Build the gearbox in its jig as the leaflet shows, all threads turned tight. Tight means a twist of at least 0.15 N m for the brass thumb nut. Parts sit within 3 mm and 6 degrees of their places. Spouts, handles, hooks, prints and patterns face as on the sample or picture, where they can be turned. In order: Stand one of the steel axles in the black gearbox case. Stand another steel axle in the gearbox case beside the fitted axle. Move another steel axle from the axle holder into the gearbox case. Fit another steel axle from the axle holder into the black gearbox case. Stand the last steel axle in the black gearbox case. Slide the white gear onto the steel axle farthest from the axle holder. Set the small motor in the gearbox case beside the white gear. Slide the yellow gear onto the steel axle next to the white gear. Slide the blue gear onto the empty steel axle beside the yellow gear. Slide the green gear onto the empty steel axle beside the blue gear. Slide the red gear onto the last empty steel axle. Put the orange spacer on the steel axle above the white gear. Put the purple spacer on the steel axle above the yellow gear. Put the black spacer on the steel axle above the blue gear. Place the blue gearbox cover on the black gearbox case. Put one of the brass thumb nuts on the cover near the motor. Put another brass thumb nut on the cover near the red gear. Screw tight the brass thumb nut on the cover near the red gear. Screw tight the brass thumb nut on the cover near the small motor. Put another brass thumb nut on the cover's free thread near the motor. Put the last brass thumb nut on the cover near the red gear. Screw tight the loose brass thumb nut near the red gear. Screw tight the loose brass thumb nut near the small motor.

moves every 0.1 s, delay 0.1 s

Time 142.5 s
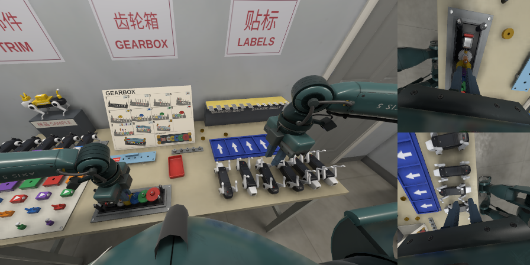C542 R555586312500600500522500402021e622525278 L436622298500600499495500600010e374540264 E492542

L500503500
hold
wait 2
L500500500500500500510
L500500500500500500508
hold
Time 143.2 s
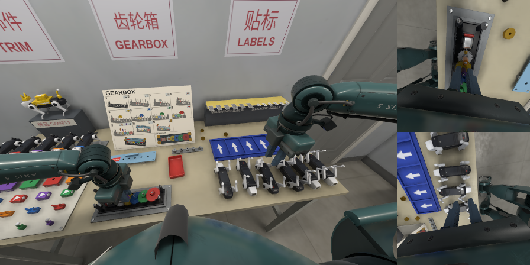C542 R555586312500600500522500402021e622525278 L436623298500600500495500600018e374540264 E492542

hold
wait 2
L500488500500500500504e498491497
L498477500e498487495
L490475502500497500500
L480480505500494500500
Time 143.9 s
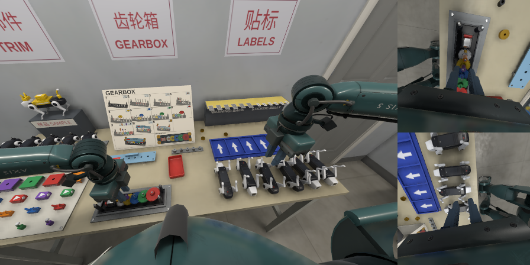C542 R555586312500600500522500402021e622525278 L435616298500600500494500600022e374537263 E492542

L462487509500491500500
L447494512500488500500
L439501513500487500500
L439506513499487500500
L447513512499489500500e496501484
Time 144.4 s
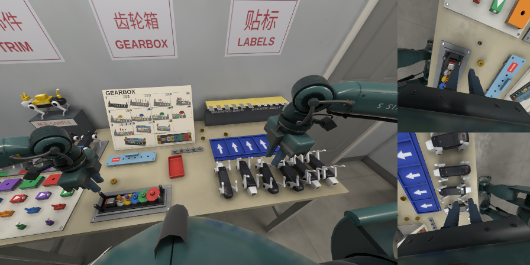C542 R555585313500600500522500402021e622525278 L410612303500600500474500597022e367537247 E492542

L458519509500491500500
L474520506501493501500
L488518503500496501500
L496510501
L499503501500499500500
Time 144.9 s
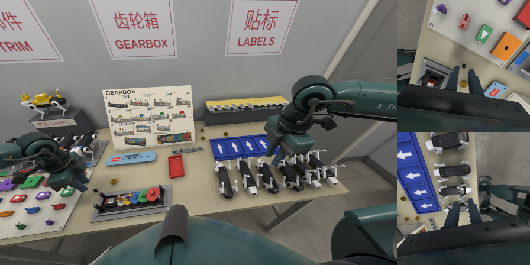C542 R555585312500600500522500402021e622525278 L394621307500600499462501592022e366539243 E492542

hold
L501500500
hold
hold
hold
L503507501
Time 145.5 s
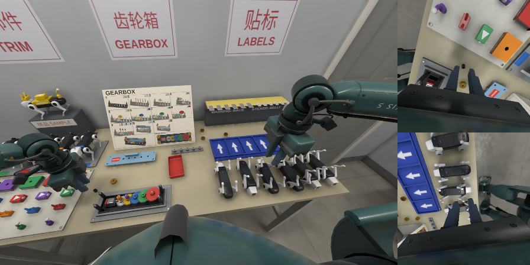C542 R555585312500600500522500402021e622525278 L394621307500600499461501592022e366539243 E492542

L506515503
L506520504
L504522503
L502519501
L501514500
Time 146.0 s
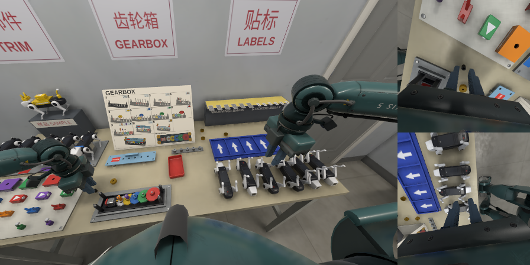C542 R555585312500600500522500402021e622525278 L397630308500600499461501592022e368542249 E492542

L500507500
hold
hold
L500500500501500500478
hold
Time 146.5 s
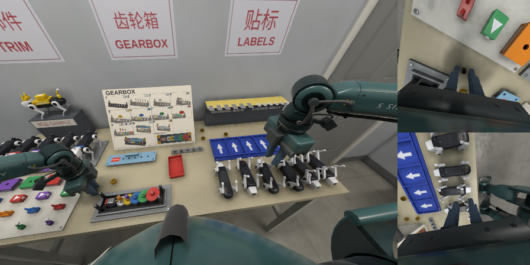C542 R555585312500600500522500402021e622525278 L397633308500600499461501592022e368542249 E492542

hold
hold
hold
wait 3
L500486500500502500500
L503471499500504500500
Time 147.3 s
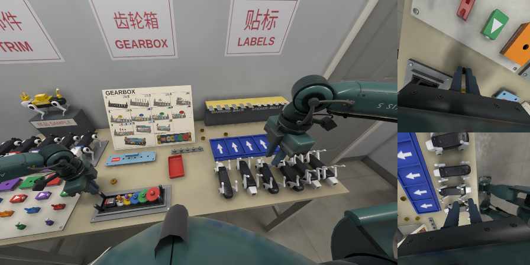C542 R555585312500600500522500402021e622525278 L397633308500600499461501592010e368542249 E492542

L511462497499505500500
L521461496499508500500
L536467493500510500500e502488505
L549475489500511500500
L558484487500511500500
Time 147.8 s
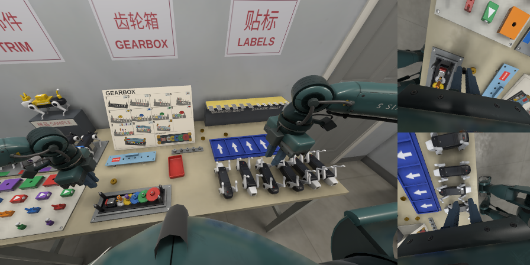C542 R555586312500600500522500402021e622526278 L409614306500600500475500597010e367538246 E492542

L561492487500511500500
L557499487500510500500
L550505488500509499500e519498536
L535509492500506499500
L519510496500503499500
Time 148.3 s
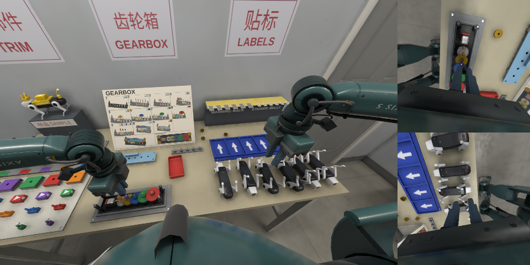C542 R555586312500600500522500402021e622525278 L438612299500600500494500600010e374535263 E492542

L508507498
L502503500
hold
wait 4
L501501500
L502503500
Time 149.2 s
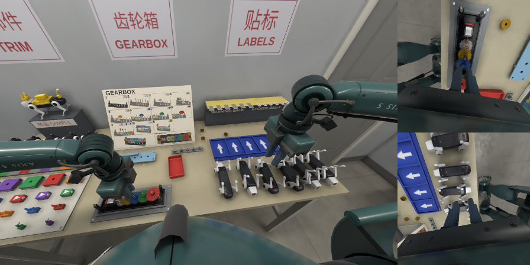C542 R555585312500600500522500402021e622525278 L441614298500600500495500600010e377536267 E492542

L503504500
L503505500
L502505500
L501506500
L500506500
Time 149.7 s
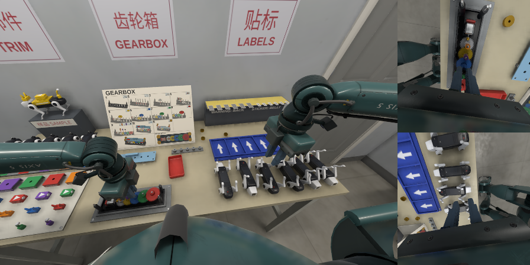C542 R555585312500600500522500402021e622525278 L443617298500600500495500600010e378537269 E492542

L500506500
L500506500
L500506500
L500505500
L500505500
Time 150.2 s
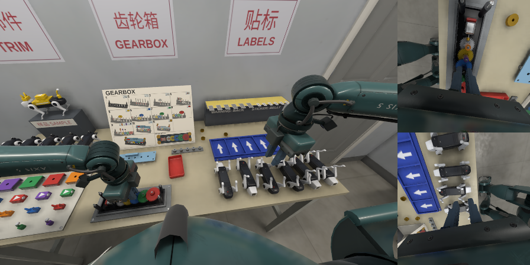C542 R555585312500600500522500402021e622525278 L443620298501600500495500600010e378539270 E492542

L500505500
L500504500
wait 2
L500501500
L500501500500500500510
L500501500500500500508
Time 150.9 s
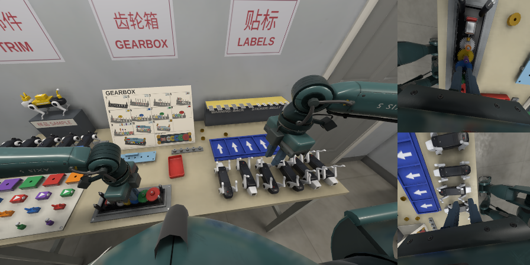C542 R555586312500600500522500402021e622525278 L443621298500600500495500600010e378539270 E492542

hold
hold
hold
hold
L500489500500500500508
L499479502
